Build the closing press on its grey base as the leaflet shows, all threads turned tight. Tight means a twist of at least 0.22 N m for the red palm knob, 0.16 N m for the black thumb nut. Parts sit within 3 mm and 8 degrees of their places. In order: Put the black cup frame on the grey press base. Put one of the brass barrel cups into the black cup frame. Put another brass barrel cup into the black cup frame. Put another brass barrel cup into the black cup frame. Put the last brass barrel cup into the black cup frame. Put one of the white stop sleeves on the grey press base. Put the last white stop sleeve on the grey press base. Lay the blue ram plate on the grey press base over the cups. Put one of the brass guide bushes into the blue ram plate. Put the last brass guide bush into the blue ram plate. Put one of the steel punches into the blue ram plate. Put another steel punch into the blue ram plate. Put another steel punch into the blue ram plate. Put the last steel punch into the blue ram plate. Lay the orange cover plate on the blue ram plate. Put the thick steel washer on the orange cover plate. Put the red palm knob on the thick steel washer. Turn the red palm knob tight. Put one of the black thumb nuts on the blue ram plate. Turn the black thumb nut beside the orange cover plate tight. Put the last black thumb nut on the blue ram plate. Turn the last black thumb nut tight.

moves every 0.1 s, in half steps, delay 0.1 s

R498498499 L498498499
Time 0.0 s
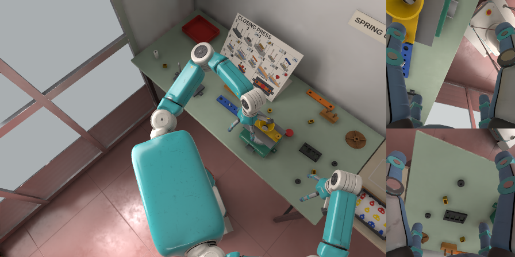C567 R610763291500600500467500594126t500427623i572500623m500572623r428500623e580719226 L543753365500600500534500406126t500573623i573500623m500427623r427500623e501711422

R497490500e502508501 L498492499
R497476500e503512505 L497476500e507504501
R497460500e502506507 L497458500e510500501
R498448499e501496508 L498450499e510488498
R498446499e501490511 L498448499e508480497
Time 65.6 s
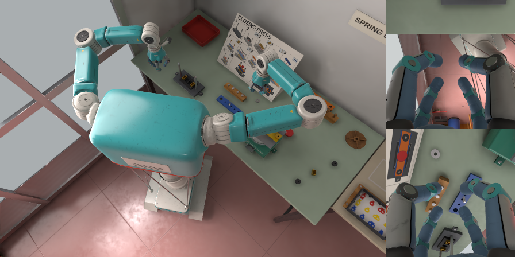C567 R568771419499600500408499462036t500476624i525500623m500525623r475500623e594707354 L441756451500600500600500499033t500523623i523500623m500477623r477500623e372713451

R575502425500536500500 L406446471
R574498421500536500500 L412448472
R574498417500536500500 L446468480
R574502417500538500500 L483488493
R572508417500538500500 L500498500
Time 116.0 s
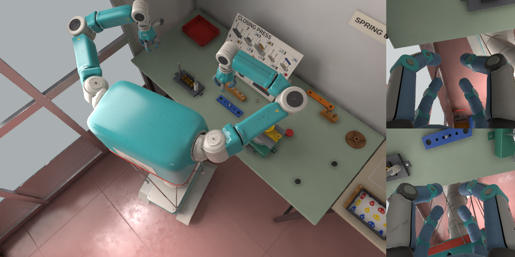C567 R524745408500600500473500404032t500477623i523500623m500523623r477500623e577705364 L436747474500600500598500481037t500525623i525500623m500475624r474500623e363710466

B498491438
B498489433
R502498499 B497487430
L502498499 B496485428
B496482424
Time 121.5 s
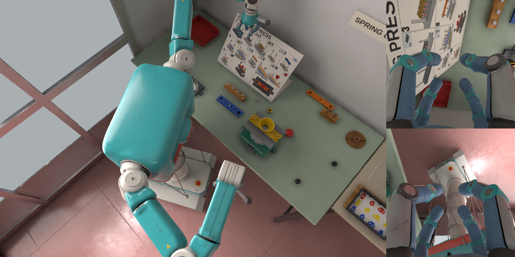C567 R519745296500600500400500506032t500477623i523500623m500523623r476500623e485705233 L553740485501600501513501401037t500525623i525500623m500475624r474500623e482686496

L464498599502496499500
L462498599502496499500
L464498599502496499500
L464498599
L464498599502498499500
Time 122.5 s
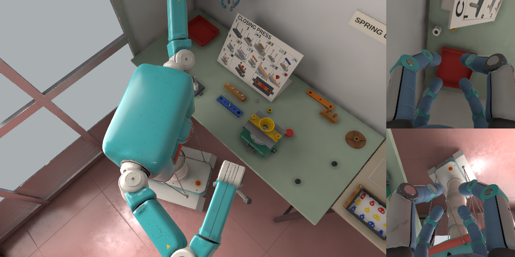C567 R519745296500600500400500506032t500477623i523500623m500523623r476500623e485705233 L535745535502600503519503402037t500525623i525500623m500475624r474500623e472684496

L486564535500496500500
L492578523502496499500
L495590512
L495598503502498499500
L498602501500496500500
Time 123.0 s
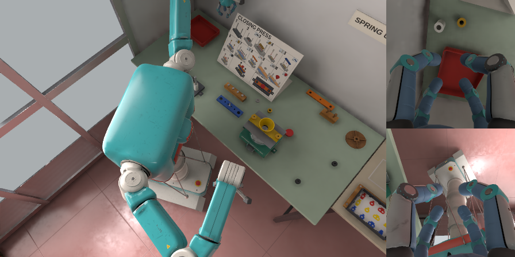C567 R519745296500600500400500506032t500477623i523500623m500523623r476500623e485705233 L533766542502600504522503402037t500525623i525500623m500475624r474500623e477688498

L500602500500496500500
L507598502501496498500
L516590506
L532576512
L546558517
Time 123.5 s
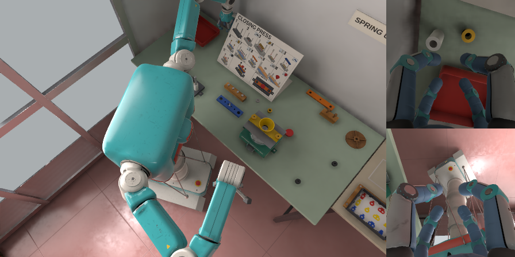C567 R519745296500600500400500506032t500477623i523500623m500523623r476500623e485705233 L536792543503600505524504403037t500525623i525500623m500475624r474500623e489696500

L534532512
L511510503
hold
hold
hold
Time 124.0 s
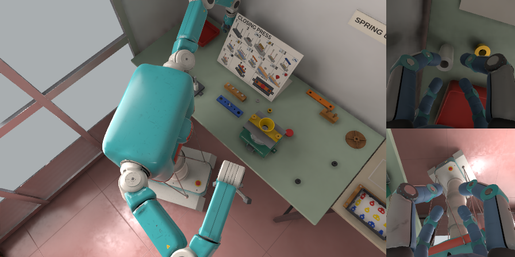C567 R519745296500600500400500506032t500477623i523500623m500523623r476500623e485705233 L541798545503600505524504403037t500525623i525500623m500475624r474500623e499703499

hold
hold
L498498501
hold
hold
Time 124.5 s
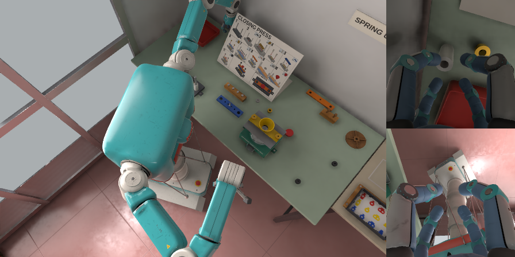C567 R519745296500600500400500506032t500477623i523500623m500523623r476500623e485705233 L541798545503600505524504403037t500525623i525500623m500475624r474500623e499703499

L498498501
hold
L502502506
L506510515
L508518516
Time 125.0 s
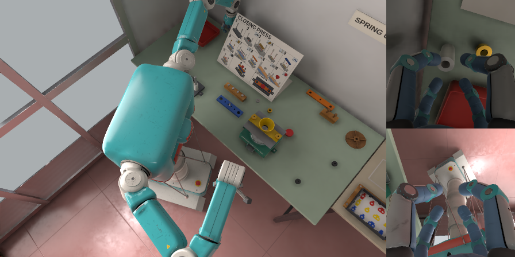C567 R519745296500600500400500506032t500477623i523500623m500523623r476500623e485705233 L541799546503600505524504403037t500525623i525500623m500475624r474500623e500703499

L505524509
L499520502
hold
L500500500
L500498500
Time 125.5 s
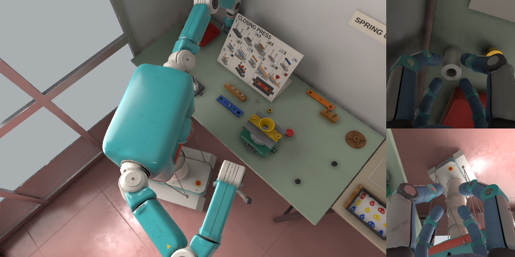C567 R519745296500600500400500506032t500477623i523500623m500523623r476500623e485705233 L542804547503600505524504403037t500525623i525500623m500475624r474500623e504708498

hold
L500496500
L501494498
Lt500495500i495500500m500506500r505500500
hold
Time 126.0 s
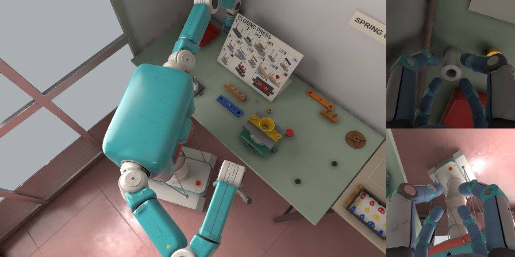C567 R519745296500600500400500506032t500477623i523500623m500523623r476500623e485705233 L543803547503600505524504403037t500525623i525500623m500475624r474500623e504708498

L500498500t500495500i495500500m500506500r505500500
Lt500495500i494500500m500507499r505500500
Lt500495500i494500500m500506499r505500500
Lt500495500i494500500m500506500r505500500
Lt500500499i494500500m500501500r505500500
